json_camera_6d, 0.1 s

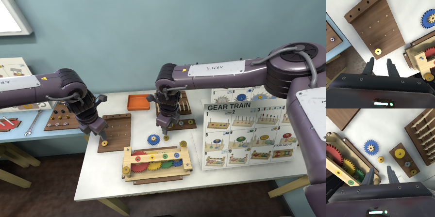R 19 89 672, -1 65 76, 49 -66 57, 36. L -269 113 639, 0 65 76, 87 38 -32, 36. Base. Head -6 49. Camera 668, 0 -66 -75
{"right": {"position": [0.019, 0.089, 0.672], "rotation": [-0.874, -0.373, 0.313, 0.487, -0.659, 0.574], "gripper": 0.036}, "left": {"position": [-0.269, 0.113, 0.639], "rotation": [0.498, -0.659, 0.564, 0.867, 0.380, -0.321], "gripper": 0.036}, "base": [0.000, 0.000, 0.000], "head": [-0.101, 0.850]}

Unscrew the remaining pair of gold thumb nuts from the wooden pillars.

{"right": {"position": [0.038, 0.084, 0.637], "rotation": [-0.614, -0.592, 0.523, 0.790, -0.461, 0.405], "gripper": 0.042}, "left": {"position": [-0.232, 0.128, 0.596], "rotation": [0.794, -0.457, 0.400, 0.607, 0.599, -0.522], "gripper": 0.040}, "base": [0.000, 0.000, 0.000], "head": [-0.102, 0.850]}
